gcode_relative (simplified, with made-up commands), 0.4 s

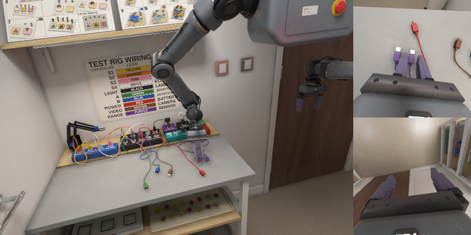R 175 -260 961, 0 0 -100, 0 100 0, 94. L 140 343 829, -61 12 -79, 19 98 0, 26. Base. Camera -687 553 1431, 90 -13 -41, -19 -98 -10

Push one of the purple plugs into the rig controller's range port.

T2 G91 G1 X0.2 Y0.2 Z-10.8 A0.1 B0.0 C0.2 S25.9
